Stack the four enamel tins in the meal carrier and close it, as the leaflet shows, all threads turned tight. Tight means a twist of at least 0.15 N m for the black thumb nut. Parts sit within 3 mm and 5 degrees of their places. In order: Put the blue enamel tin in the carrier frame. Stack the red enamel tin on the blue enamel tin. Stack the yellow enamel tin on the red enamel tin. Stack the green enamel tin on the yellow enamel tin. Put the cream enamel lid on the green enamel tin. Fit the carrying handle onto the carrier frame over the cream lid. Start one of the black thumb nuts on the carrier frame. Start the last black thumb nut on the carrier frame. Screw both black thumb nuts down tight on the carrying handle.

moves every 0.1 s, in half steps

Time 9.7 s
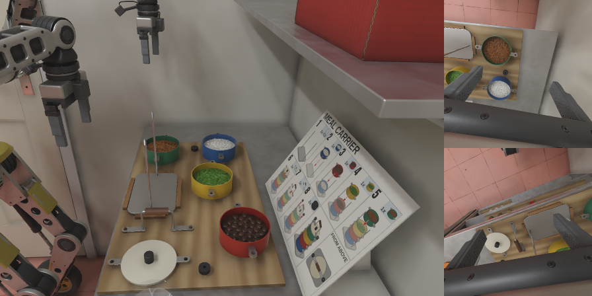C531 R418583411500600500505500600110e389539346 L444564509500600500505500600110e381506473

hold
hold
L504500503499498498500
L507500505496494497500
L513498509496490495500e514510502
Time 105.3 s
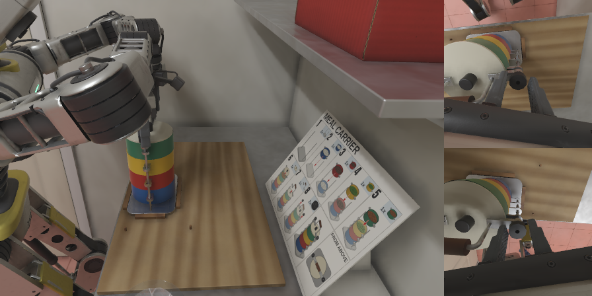C531 R457588413500600500538500407034e466535342 L454588454500600500524500597034e416543515

R500500500500386500500 L500500500498388501500e495482498
R500500500500402500466 L502500499500402500466
R500500500500480500500 L500500500500480500500
R500500500500564500500e494486496 L500500500500564500500
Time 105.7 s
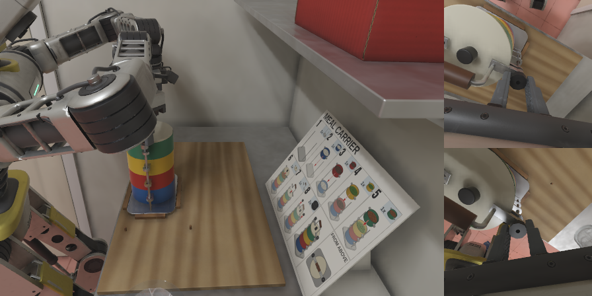C531 R457588413500600500581500442026e468538342 L454588454500600500468500595025e415540515

R500500500502606499500 L500500500500606500500
R500500500502614499500 L500500500500612500500e504512500
R502500499500616500500 L500500500500614500500
R502500499500614500500 L500500500500614500500
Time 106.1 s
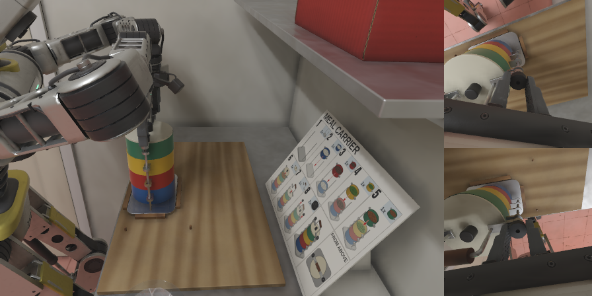C531 R457588413500600500504500400026e466534342 L454588454500600500555500583024e416544515

R502500499500614500500e488474497 L500500500500614500500
R501500497500614500500 L501500502500614500500
R501500497500614500500 L501500502502614499500
R501500497500598500510 L501500502502598499510e504508498
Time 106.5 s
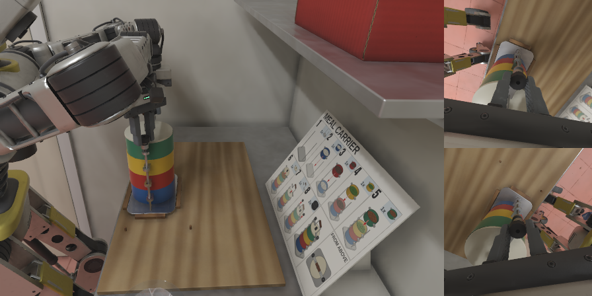C531 R457588413500600500437500423026e464529342 L454588454500600500597500525024e418548515

R501500497500522500508 L501500502500520500500
R500500500500438500500 L501500502500436500500
R500502500500394500500 L500500500500394500500
R500500500500386500500e509518500 L500500500500386500500e495480498
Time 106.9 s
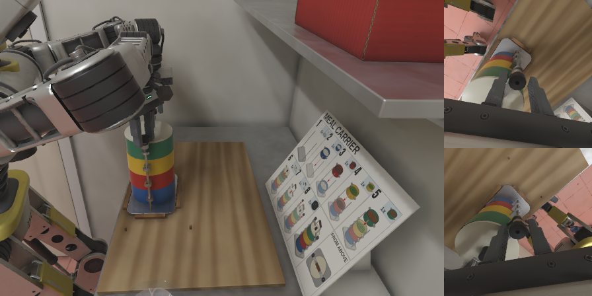C531 R457588413500600500466500406034e465531341 L454588454500600500583500556034e417547515

R500500500500386500500 L500500500500386500500
R500500500500386500500 L500500500500386500500
R500500500500388500500 L500502500500388500500
R500500500500388500500 L500500500500388500500e493478499
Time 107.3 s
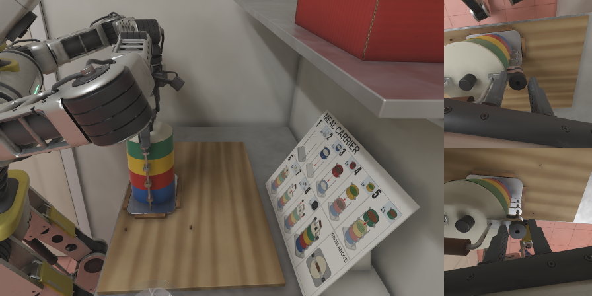C531 R457588413500600500538500407034e467536342 L454588454500600500524500597034e416544515

R500500500500386500500e506516504 L500500500500386500500
R500500500500402500466 L500498500500400500466
R500500500500480500500 L500500500500480500500
R500502500500562500500 L500500500500564500500
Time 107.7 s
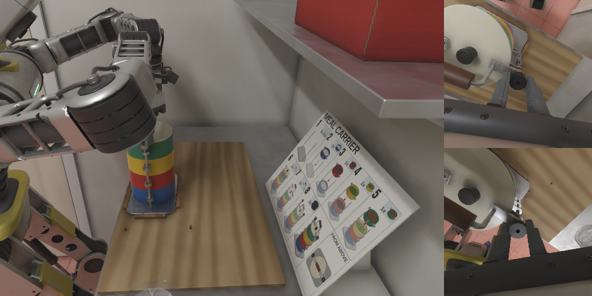C531 R457588413500600500581500442025e468538342 L454588454500600500468500595025e415540515

R500502500500604500500 L500500500500606500500
R500502500500614500500e490476498 L500500500500614500500e505516502
R502502499500616500500 L500500500500614500500
R502502499500614500500 L500500500500612500500
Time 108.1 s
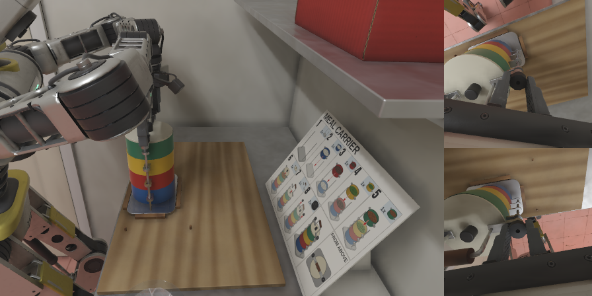C531 R457588413500600500504500400025e466534342 L454588454500600500555500583025e416544515

R502502499500614500500 L500500500500612500500
R501502497500606500500e488476497 L501500502500606500500e503510501
R501502497500566500500 L501500502500568500500
R501502497500524500500 L501500502500526500500
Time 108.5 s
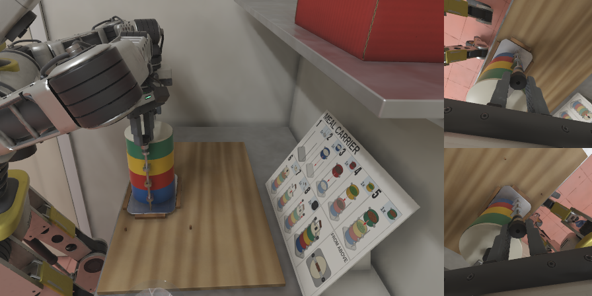C531 R457588413500600500448500415025e464530342 L454588454500600500592500538025e417547515

hold
hold
R501502497499546498500 L501500502501544502500
R501502497499578498510 L501500502503576501510
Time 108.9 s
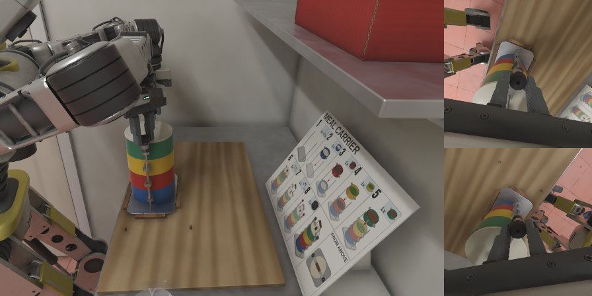C531 R457588413500600500429500429025e464529342 L454588454500600500599500515025e417548515

R501502497500518500509 L501500502500518500508
R501500497500436500500 L501500502500436500500
R500500500500396500500 L500500500500394500500e496480497
R500500500500388500500 L499500498500386500500
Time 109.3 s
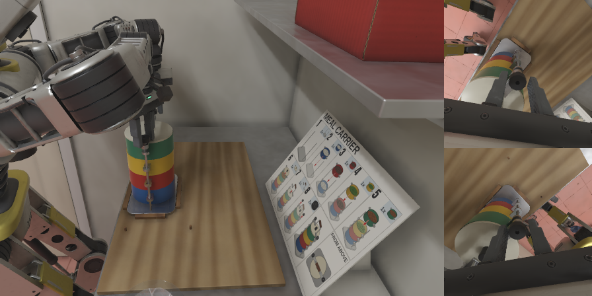C531 R457589413500600500456500410034e464531341 L454588454500600500588500547033e417547515

R500500500499386498500e508516503 L500500500500386500500
R500500500499386498500 L500500500500388500500
R500500500500386500500 L500500500500388500500
R500500500498386501500 L500500500500386500500e493478499
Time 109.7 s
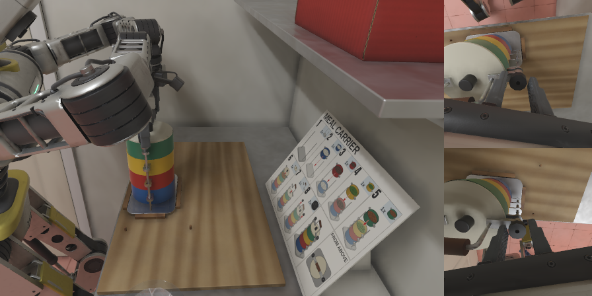C531 R457589413500600500547500412034e466536341 L454588454500600501514499599033e416544515

R500500500500386500500 L500500500500386500500
R500500500500402500466e504512500 L500498500500402500466
R500500500500480500500 L500500500499480498500
R500500500500564500500 L500500500499562498500
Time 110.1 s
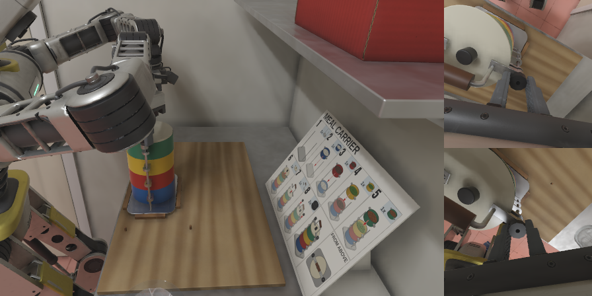C531 R457588413500600500577500436024e467538342 L454588454501600500476500597026e415540515

R500500500500606500500 L500500500500604500500
R502500499500614500500 L500500500501614502500e504516503
R502500499500614500500 L500500500501614502500
R502500499500614500500e488474499 L500500500501614502500
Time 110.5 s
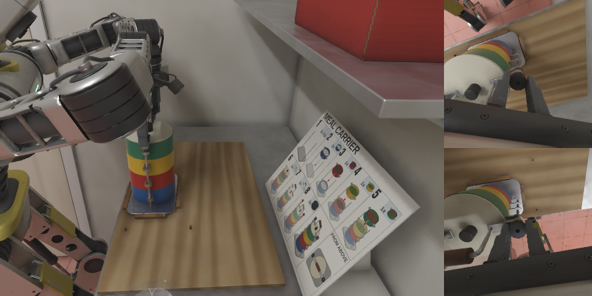C531 R457588413500600500505500400024e466535342 L454588454500600500555500584026e416544515

R502500499500614500500 L500500500501614502500
R504500498500614500500 L501500502500614500500
R503500496500616500500 L501500502500614500500e503512501
R503500496500600500510 L501500502500598500510
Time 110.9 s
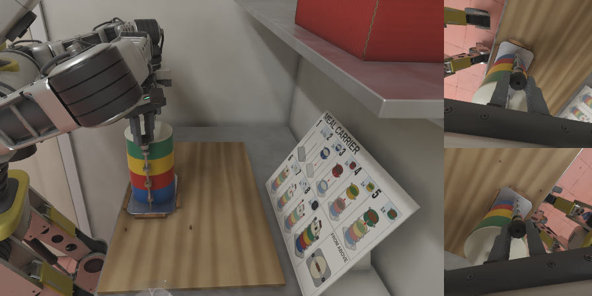C531 R457589414500600500437500423024e464530342 L454588454500600500597500525026e418548515

R503500496500522500500 L501500502500520500508
R502500495499438498500 L501500502501436502500
R499500498500396500500e506516499 L502500499500394500500e496482497
R498500501500386500500 L499500498500388500500
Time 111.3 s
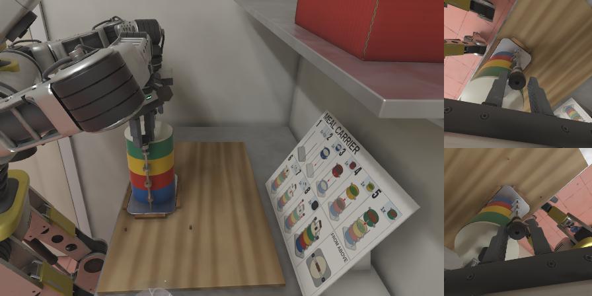C531 R457589413500600500466500406034e464531341 L454588454500600500583500556034e417547515

R500500500500386500500 L498500501500386500500
R500500500500386500500 L500500500500386500500
R500500500500386500500 L500500500500386500500e495478498
R501500502500386500500 L500500500500386500500
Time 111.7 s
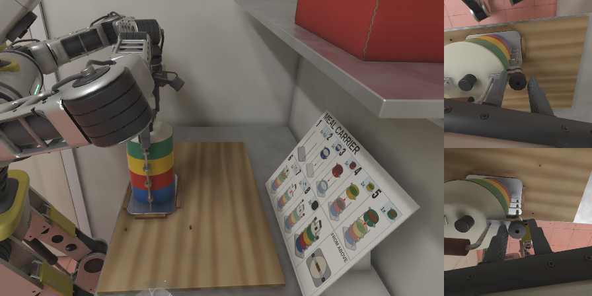C531 R457588413500600500547500412034e467536342 L454588454500600500513500599034e416543515

R500500500500388500500e505514502 L500500500500386500500
R500502500500402500466 L500500500500402500466
R500500500500480500500 L500500500500480500500
R500500500500564500500 L500500500500564500500
